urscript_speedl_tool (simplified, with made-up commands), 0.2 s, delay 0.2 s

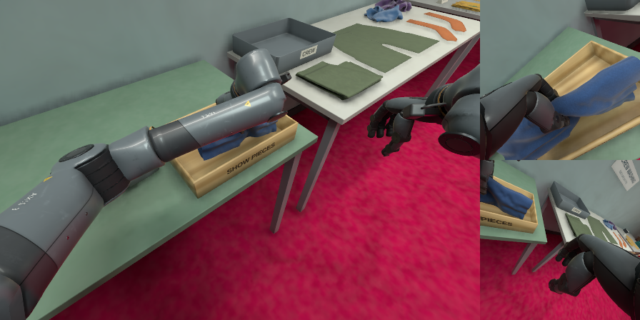R 316 346 361, -1 100 0, 0 0 100, 40, tips 17 18 124, 26 75 125, 6 75 124, -15 75 121. L -9 417 503, 4 100 -4, 62 -6 -78, 10, tips 16 -25 124, 24 -53 126, 6 -50 126, -13 -49 122. Base. Head 0 49. Camera 536, 0 75 66, 100 0 0

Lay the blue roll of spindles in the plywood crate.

right: speedl(in_tool([0.000, 0.000, 0.000, 0.00, 0.00, 0.00]), a=5)
right: rq_move(149)
right: set_thumb([0.000, 0.000, 0.000])
right: set_index([0.000, 0.000, 0.000])
right: set_middle([0.000, 0.000, 0.000])
right: set_ring([0.000, 0.000, 0.000])
left: speedl(in_tool([0.001, -0.002, 0.027, -0.06, 0.00, 0.00]), a=5)
left: rq_move(255)
left: set_thumb([0.000, 0.000, 0.000])
left: set_index([0.000, 0.000, 0.000])
left: set_middle([0.000, 0.000, 0.000])
left: set_ring([0.000, 0.000, 0.000])
set_base([0.000, 0.000, 0.00])
set_head([0.00, 0.00])
